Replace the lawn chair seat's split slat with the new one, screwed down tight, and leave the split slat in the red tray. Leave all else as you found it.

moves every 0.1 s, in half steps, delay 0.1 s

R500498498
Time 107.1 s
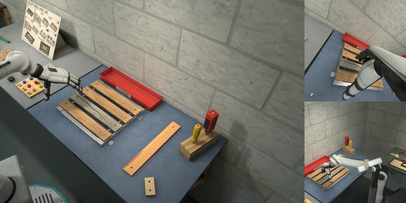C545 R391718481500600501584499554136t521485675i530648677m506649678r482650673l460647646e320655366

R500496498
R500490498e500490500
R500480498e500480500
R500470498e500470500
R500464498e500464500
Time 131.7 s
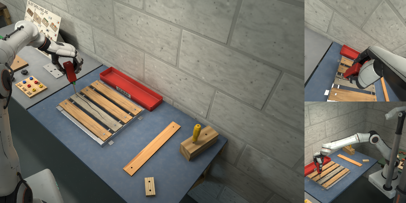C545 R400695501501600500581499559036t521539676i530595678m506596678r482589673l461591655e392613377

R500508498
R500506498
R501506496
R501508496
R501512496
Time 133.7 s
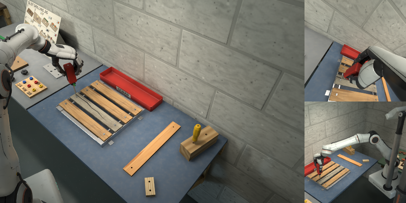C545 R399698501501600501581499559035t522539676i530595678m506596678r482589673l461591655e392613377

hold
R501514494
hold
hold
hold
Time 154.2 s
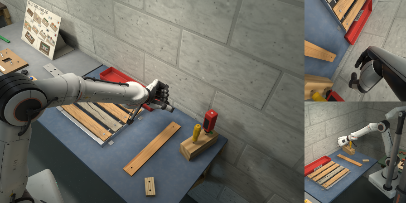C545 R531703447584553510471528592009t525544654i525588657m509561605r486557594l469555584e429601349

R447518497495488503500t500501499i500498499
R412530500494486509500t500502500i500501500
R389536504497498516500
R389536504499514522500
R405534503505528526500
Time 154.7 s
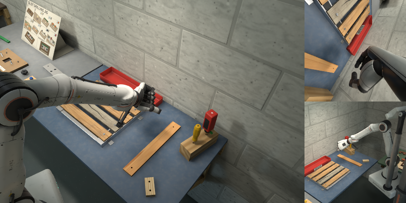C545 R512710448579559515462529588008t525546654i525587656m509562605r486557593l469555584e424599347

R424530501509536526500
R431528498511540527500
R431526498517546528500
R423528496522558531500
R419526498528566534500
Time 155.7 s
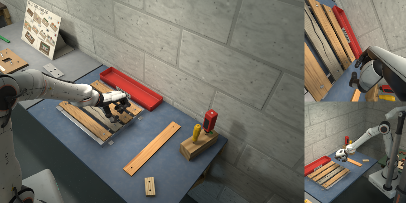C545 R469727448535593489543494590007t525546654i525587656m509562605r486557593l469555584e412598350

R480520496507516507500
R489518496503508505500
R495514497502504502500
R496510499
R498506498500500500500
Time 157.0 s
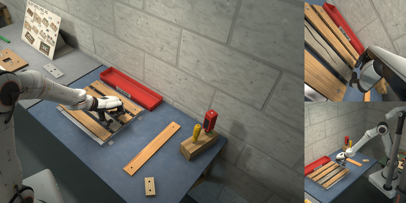C545 R463734448527596491557492582007t525546654i525587656m509562605r486557593l469555584e412599355

hold
hold
R500512498
R502526500500498500500
R502532500
R500530498500498500500
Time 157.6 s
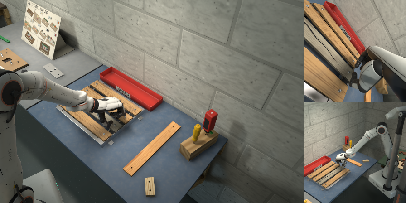C545 R463738449527596491556492583007t525546654i525588656m509562605r486557593l469555584e413601358

R498524498
R498520498502498500500
R500516498
R501514496
hold
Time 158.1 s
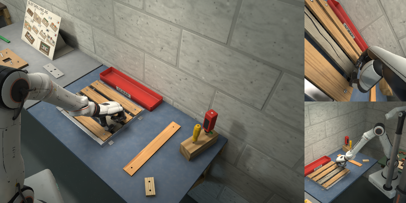C545 R463744449527596492555492583007t525546654i525587656m509562605r486557593l469555584e414603362

Rt500500501
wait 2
R500500498t500503501i500495500
R500498498
Rt501503501i501495500
Rt501503500i501495500
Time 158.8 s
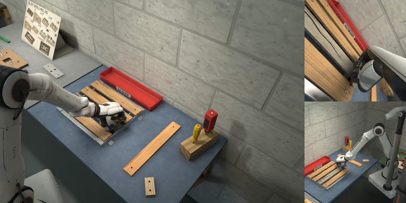C545 R463744449527596492555492583003t524549654i525584657m509562605r486557593l469555584e414603362

Ri500495500
Rt500503500i500495500
Rt500499500i500495500
Rt500498500i501495500
Rt500502499i500498499
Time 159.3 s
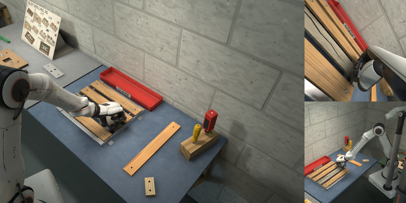C545 R463744449527596492555491583000t524551655i526578657m509562605r486557593l469555584e414603362

Rt500505498i500498498m500500497r500501497l501501497
Rt500506498i500498498m500500495r500500496
Rt501505499r500500496l501501496
Rm500500496r500501497
R500498498r500501497l500500498
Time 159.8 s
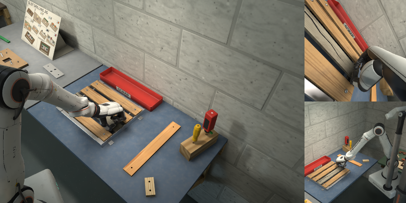C545 R463744449527596492555492583000t524552654i526577656m509562601r486557590l470557581e414603362

R500496498i501497499m500500498r500501498
R500494498
R500488498i501496498m500500499r500501499l501500499
R500480498t500504498m500500497r500501497l500501497
R500472498t500506498i500495498m500500496r500501496l501501497
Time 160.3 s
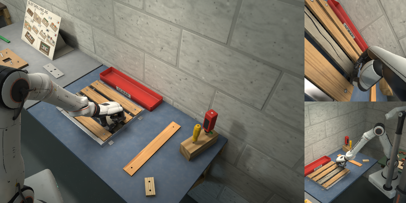C545 R463743449527596492555492583000t525553655i527577657m509562598r486558587l470557579e414603361

R503470496500504502500t500505498i500496499m500500496r499501496l500501497
R509476486500512502500t500504499i500496499m500501496r499501497l500501498
R515480475500518502500t500505498i501495498r499501498l500501498
R511488478500512502500t500506498i501494498m500501498r500501498
Rt501507497i501494497r500501498
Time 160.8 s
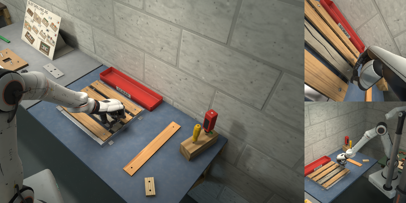C545 R465737446525596490561492579000t525556654i527573655m509563591r485560582l469559574e413600356

Ri501494497m500501498l500500499
R500498498500500500500t501507497r500501499
R496490501500502500500t501504498i501497498m500499501r500500501l500500501
R490482510500506498500t500496500i499506500m499501505r500499502l501498505
R489482514499506496500t500489501i499514501m499498512r500499507l501497509
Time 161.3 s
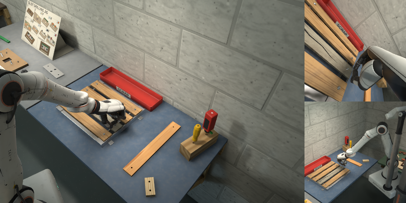C545 R465735445525596489563492577000t525557654i527573656m509563591r486560581l468559574e412600355

R489488512498504498500t499488501i498514501m500499507r500497511l501498505
R494494507500504498500t500492501m500500504l501500502
R498500502t500498500m500500503r500498505l501500502
R500504498500500500500m500500503r500500503
R500504498m500500503l500500502
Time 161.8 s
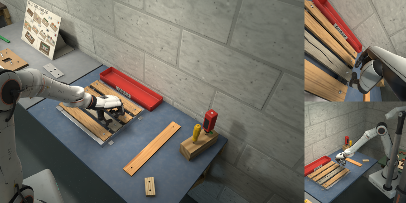C545 R463734448526596488566491575009t524545655i525589657m509562601r486557593l470556581e411600357

R500502498m500500503l500500502
Rl501500502
Rm500500502
hold
Rm500500501
R500508498
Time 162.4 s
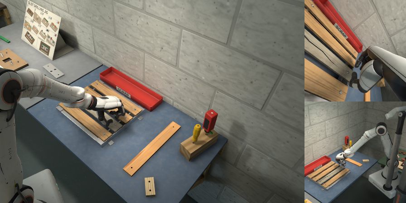C545 R463734448526596488566492575009t524545654i525589657m509562605r486557594l470556584e411601357

R500520498500498500500
R500528498500496500500
R500530498
R498526498500498500500
R498520498
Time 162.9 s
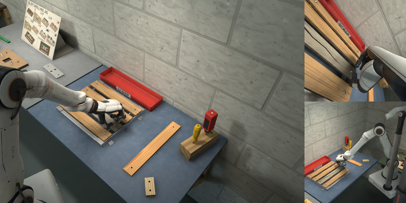C545 R463741448526596488564492576009t524545654i525589657m509562605r486557594l470556584e412603361

R501516496
R501516496
R500508498
Ri500501500
Rt501503499i500497498m500500499r500500498l500500499
Rt501508498i501492497m500499495r500500496l500500496
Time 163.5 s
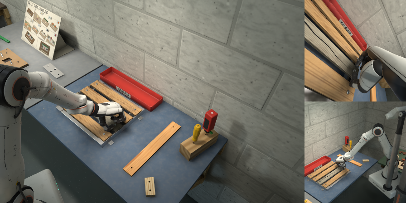C545 R463744448526596488564492576008t524546654i525589656m509562605r486557594l470556584e413604364

Rt502511496i502489495r500500496l501500496
R500498498t501505499i501494498m500500495r500500496l501501496
R502492498i500498500m500500495r500500496l501501497
R502490500t500499501i499502502r500500496l500501497
Rt500500501i500501503m500501496r500501496l500501497
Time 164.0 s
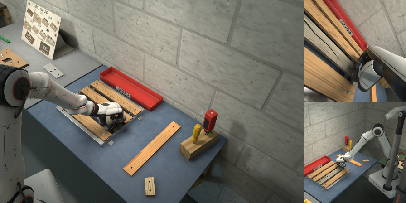C545 R463745448526596488564492576000t525552652i526580653m509561598r486557588l470557579e413604364

Rt500502500i500500501m500501499l500500499
Rt500503500i500497500r499502499
Rt500505499i500496499r499502499
Rm500501499
Rt501506498i501497499r500501499l500501499
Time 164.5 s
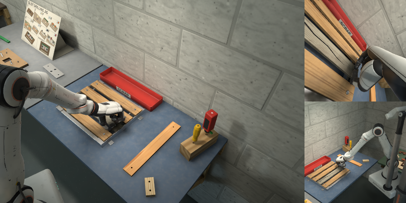C545 R463744448526596488564492576000t525552654i526579655m509562595r486559585l469557577e413604364

Rt501507498i501496499m500501498r500501498
Rt501508497i501495498l501501498
Ri501494498m500500498r500501498
Rt501509496i501494497m500500498r500501498l500500498
Rt501510496i501493497m500500498r500501498
Rm500501498r500501498l500501499
Rl500501499
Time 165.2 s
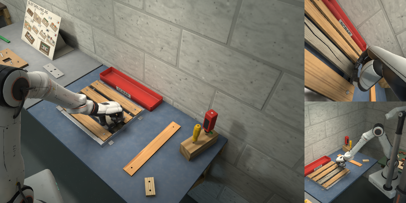C545 R463744448526596488564492576000t525553654i527578656m509563591r486561581l469559573e413604364

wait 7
R502500498
R502498498
hold
R502496498
hold
R502496498
R502494498
R502492498
hold
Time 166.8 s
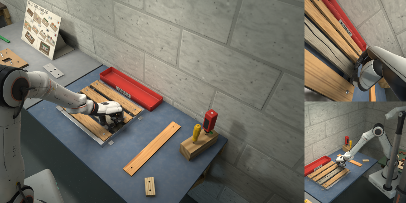C545 R463743448526596488564492576000t525553655i526578656m509564590r486561580l468559573e413604363

R502490498
R502488500t501510495i501492495m500500499r499500499
R500490500t501509496i501493496
R500490498t501506498i501495498l501500499
R501482496t501505498i501496498
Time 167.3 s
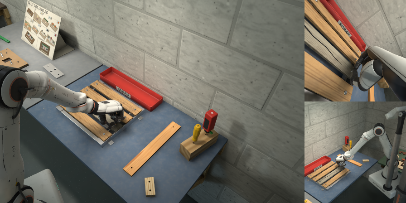C545 R463741449526596488564492576000t525554655i526578656m509564589r485561580l468559572e413603362

R503472495500502502500l501500500
R510472484502510502500
R516478473502518502500t500505498
R521484459502526502500i501495497
R526488452502532500500t501507497i501494497
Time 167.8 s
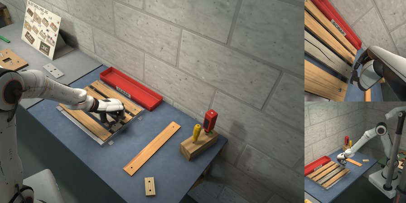C545 R466735444523596487571492570000t525554655i526578657m509564589r485561579l469559572e412601357

R527490446502534500500t501506497i501495497
R527490446502534500500t501507497i501494497
R528494444502536500500t501508496i501493496
R526500442500536500500t501509496i501492496
R526504442498536500500t501510495i502491495
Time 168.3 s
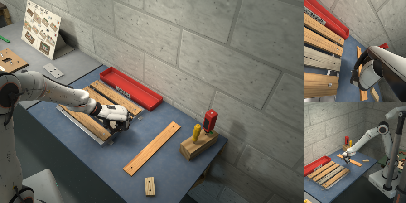C545 R473734430517597483590492542000t525554655i526578656m509564589r485561579l469559572e412599353

R527508440498536500500
R525508438498536500500
R526508436498536500500t501509495i501492495
R526508436496536499500t501510495i501491495
R523508437496534499500
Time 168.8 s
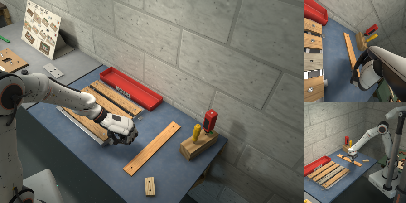C545 R480736411509597478600492506000t524554655i526578656m509564589r485561579l469559572e415599353

R523508437496534499500
R524508435496534499500
R520506445495528497500
R514504452495524497500
R512504462496518499500
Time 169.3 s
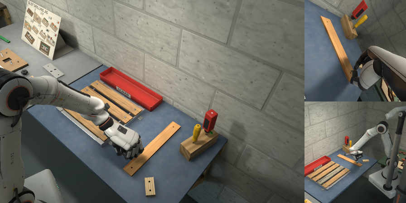C545 R484738397503597474598492480000t524554655i526578656m509564589r485561579l469559572e418600354

R508506471496514499500
R506508481496510499500t502510495
R503510486498506502500t501507497i501494497
R502508492t501505498i501496498
R501506496
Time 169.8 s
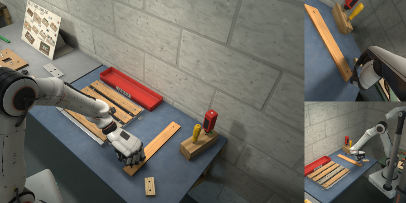C545 R486741391499596472595492470000t524554655i526578656m509564589r485561579l469559572e421601355

R500504498498502500500
R500504498
R500502498500500500500
hold
hold
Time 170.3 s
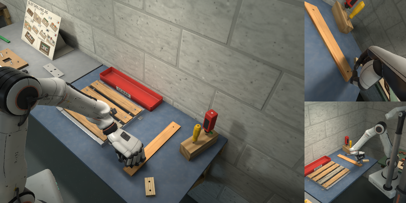C545 R486742390499596471595492469000t525554655i526578656m509564589r485561579l469559572e422602357

hold
R498500502
R497504505498500502500
R498506508495500503500
R498504508495500503500
R498504508495500503500
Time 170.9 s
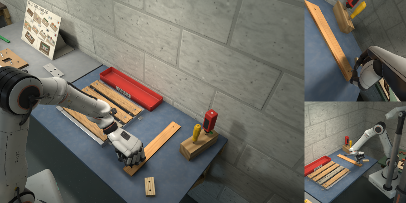C545 R486743392498595469595492469000t525554655i526578656m509564589r485561579l469559572e423603359

R499506504
R503508496
R504506493500500500500
R502506492
R501504494
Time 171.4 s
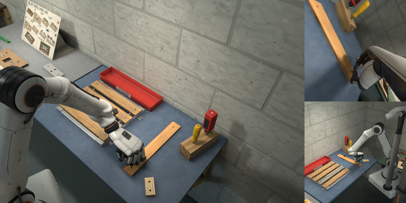C545 R486745392497594467595493469000t525554655i526578656m509564589r485561579l469559572e424605361

R501504494
R501504496
R501502496
R500502498
R498504498
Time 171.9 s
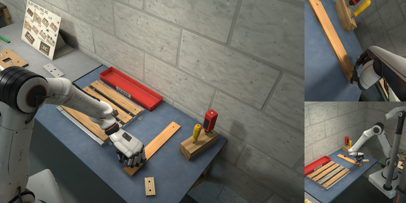C545 R486746392497594467595493469000t525554655i526578656m509564589r485561579l469559572e425606362

R498504498
R498504498
R500504500
R500502500
hold
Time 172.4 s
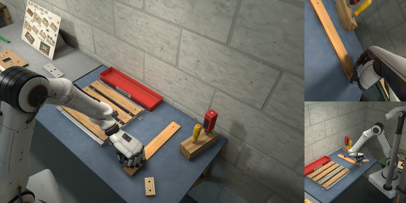C545 R486748392497594467595493469000t525554655i526578656m509564589r485561579l469559572e425606363

hold
R498500498t500503498i500498499
Rt500501500i500499500
R500486498t500499500i500501500l500500501
R498470502500500498500t500498500i500502500l500500501
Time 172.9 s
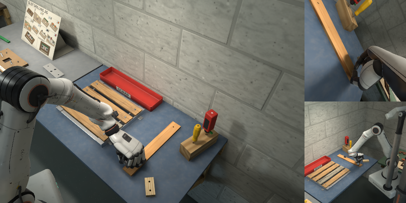C545 R486748392497594467595493469000t524554655i526578656m509564589r485561579l469559572e425606363

R487462516506506489500t500497500i500503500l501500500
R474462536513514476500t500493500i499507500m500498507r501497504l501497503
R460466557523520460500t500494499i499507500m500497510r501495506l501498504
R450472573531522449500m500498511r500498508l501498508
R443474580540520445500m499500509r500499505l501499505
